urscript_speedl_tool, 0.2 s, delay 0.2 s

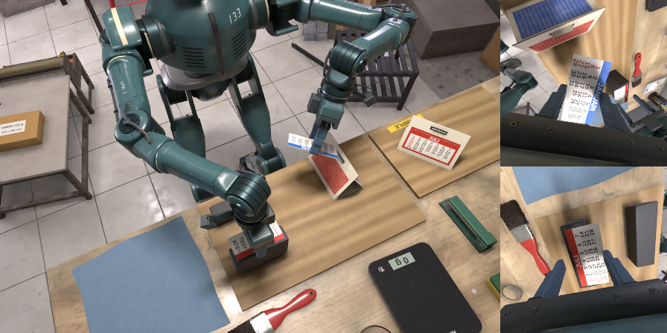R -27 783 289, 0 100 -2, -41 2 91, 64. L 121 729 507, -27 88 -38, -11 -42 -90, 55. Base. Camera 908, -4 85 52, 100 5 0

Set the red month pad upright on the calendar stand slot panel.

speedl(in_tool([0.000, 0.000, 0.000, 0.00, 0.00, 0.00]), a=5) # right
rq_move(108) # right
speedl(in_tool([0.073, -0.048, -0.055, -0.17, -0.20, 0.32]), a=5) # left
rq_move(130) # left
set_base([0.000, 0.000, 0.00])
